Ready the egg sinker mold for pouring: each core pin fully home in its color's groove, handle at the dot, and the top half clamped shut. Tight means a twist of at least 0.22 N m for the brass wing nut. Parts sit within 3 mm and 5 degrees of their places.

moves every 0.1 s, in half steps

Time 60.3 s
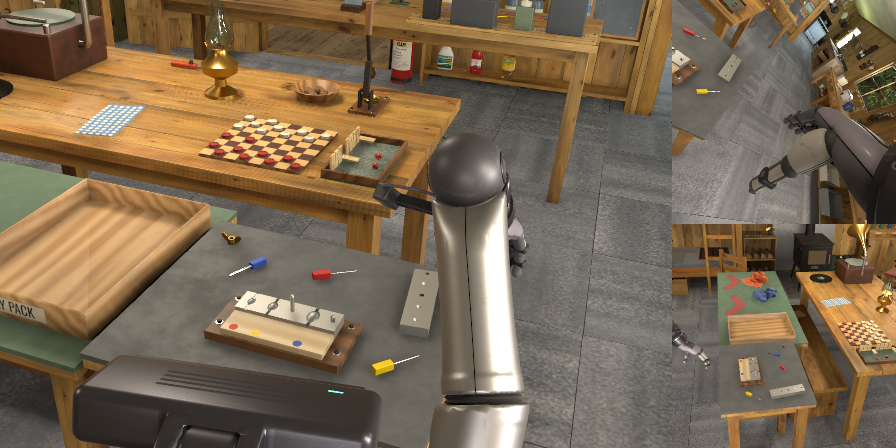C529 R537610421500600500560500580080t513490603i518589604m503590605r489590602e524624354

R498500500
hold
Re509496494
Re516490489
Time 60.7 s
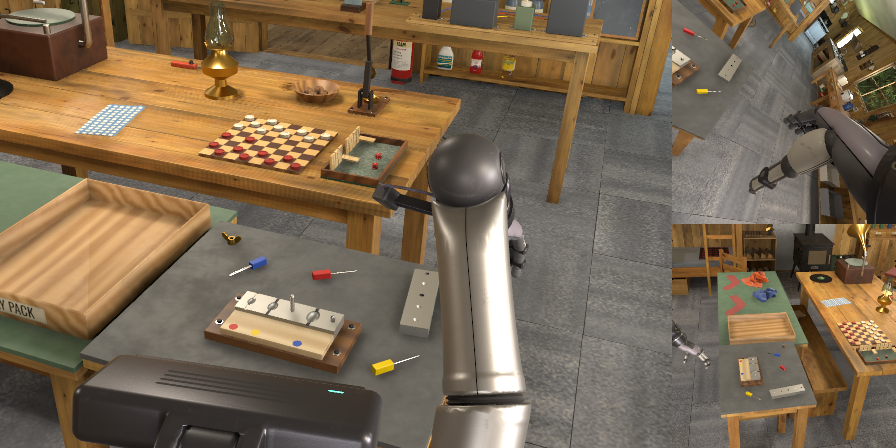C529 R537611421500600500560500580080t513490603i518589604m503590605r489590602e524624354

Re524484482
Re530480479
Re533476475
Re537474474
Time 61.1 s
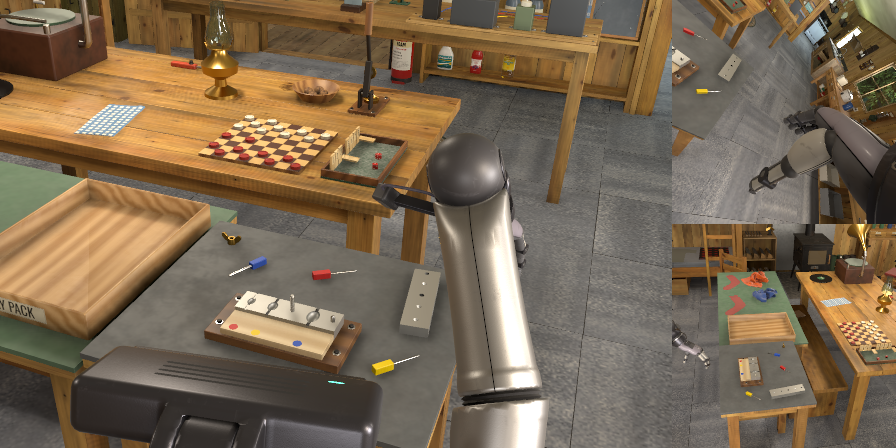C529 R537611421500600500560500580080t513490603i518589604m503590605r489590602e528621351

Re537472474
Re539470474
Re539468474
Re539464474
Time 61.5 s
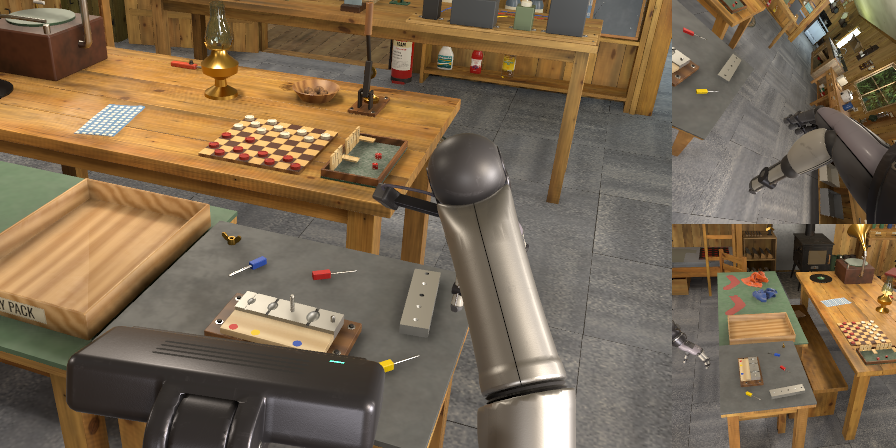C529 R537610421500600500560500580080t513490603i518589604m503590605r489590602e534616347

Re537462474
Re537460474
R500502500e537460476
Re536458478
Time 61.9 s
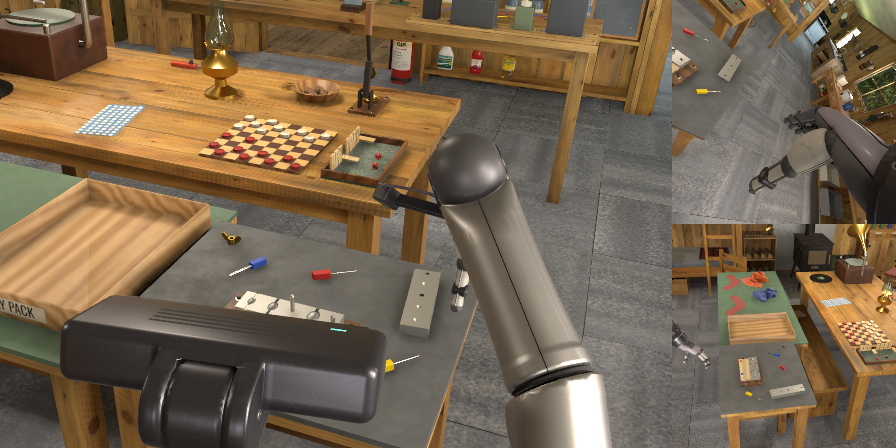C529 R537610421500600500560500580080t513490603i518589604m503590605r489590602e540610343

Re534458480
Re532456481
Re529456483
Re527456484
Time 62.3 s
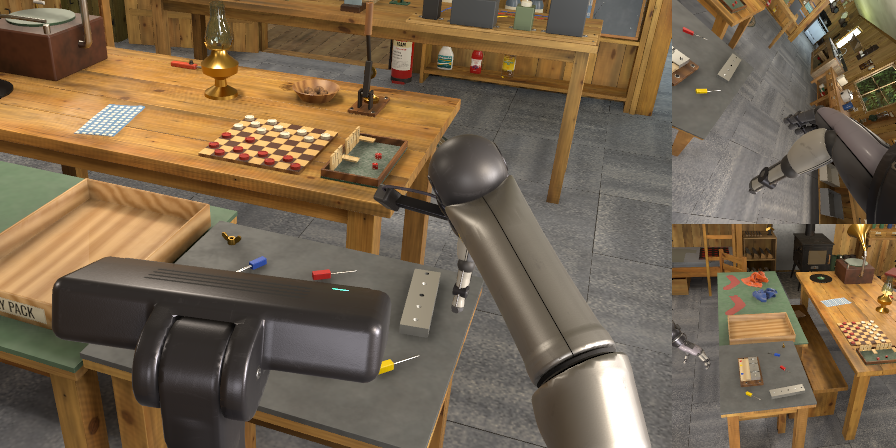C529 R538611421500600500560500580080t513490603i518589604m503590605r489590602e546603340

Re527458486
Re524458488
Re522458490
Re522458490
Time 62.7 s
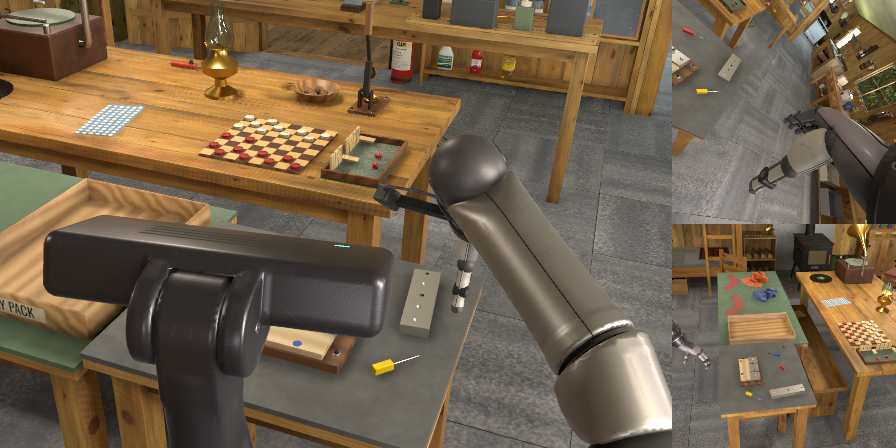C529 R537611421500600500560500580080t513490603i518589604m503590605r489590602e550596337

Re520458491
Re520458491
Re517458493
Re517458495
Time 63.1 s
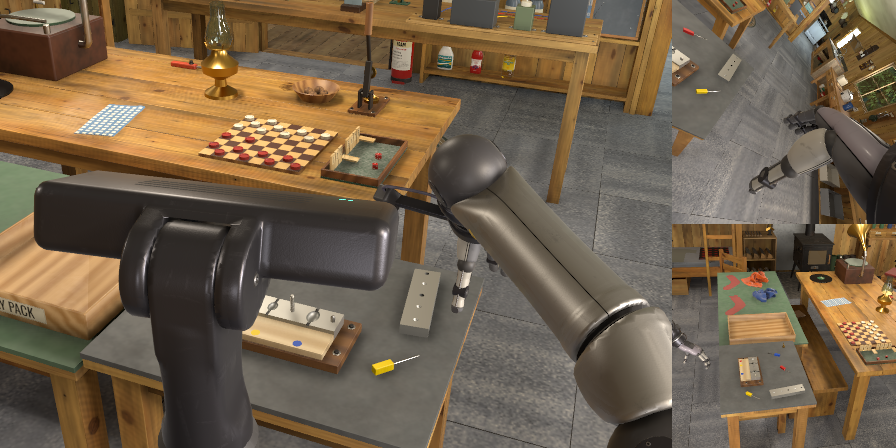C529 R537611421500600500560500580080t513490603i518589604m503590605r489590602e553590336

Re517458495
Re517458497
Re515458497
R496498501e514458498
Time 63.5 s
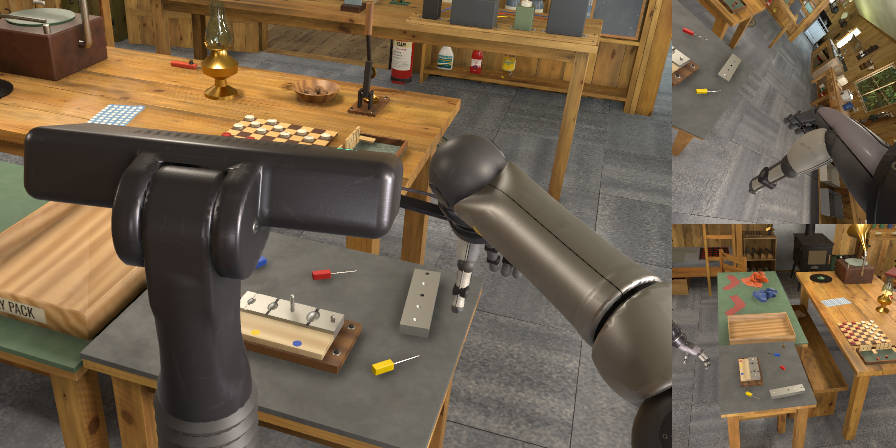C529 R538611421500600500560500580080t513490603i518589604m503590605r489590602e556583335

Re514458498
Re514456498
R498498500e514456498
Re512458500
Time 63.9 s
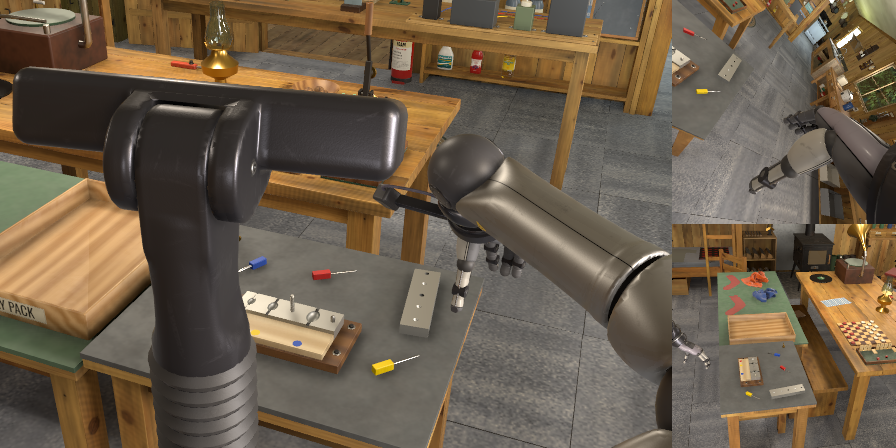C529 R537611421500600500560500580080t513490603i518589604m503590605r489590602e558576335

Re510464502
Re508470501
Re506474501
Re506476501
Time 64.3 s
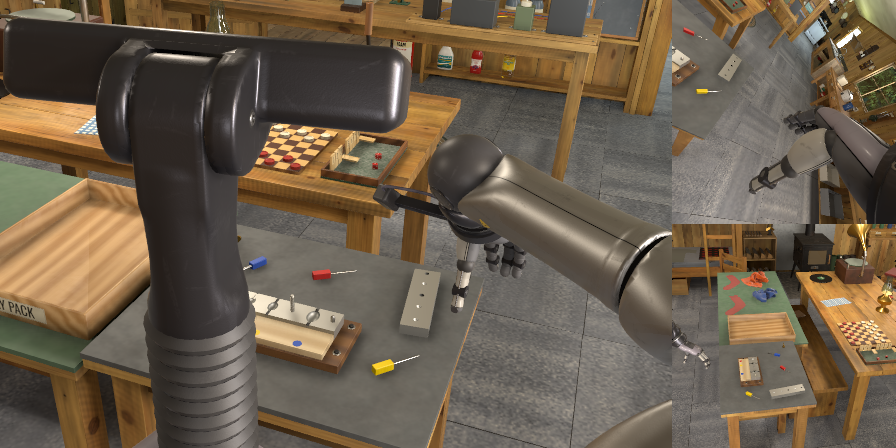C529 R537611421500600500560500580080t513490603i518589604m503590605r489590602e559571335

hold
Re504484503
hold
R498496502
